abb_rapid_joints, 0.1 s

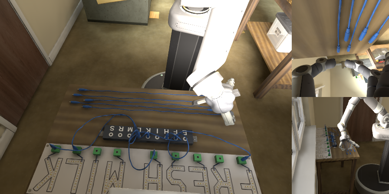R joints -17 42 -5 117 42 60 113, 429 264 51, -31 57 -77, -94 -30 15, 22, tips 0 -24 158, 30 125 157, 0 22 160, -30 124 157. Torso joints 767. Base. Camera 892 53 645, -54 -19 -82, -35 94 2
MoveAbsJ [-17.4,41.8,-4.6,117.1,41.9,60.1,113.4], vmax, fine, tool0;
g_MoveTo 22.4;
Set_thumb [0.0,-23.9,157.6];
Set_index [30.3,124.5,156.9];
Set_middle [0.0,21.8,160.4];
Set_ring [-30.3,124.2,157.2];
Set_torso [766.8];
Set_base [0.0,0.0,0.0];

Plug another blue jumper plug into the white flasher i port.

MoveAbsJ [-16.8,44.5,-3.9,116.9,45.0,57.7,111.1], vmax, fine, tool0;
g_MoveTo 22.3;
Set_thumb [0.0,-24.4,158.3];
Set_index [30.3,124.4,157.1];
Set_middle [0.0,22.5,160.1];
Set_ring [-30.3,124.5,156.9];
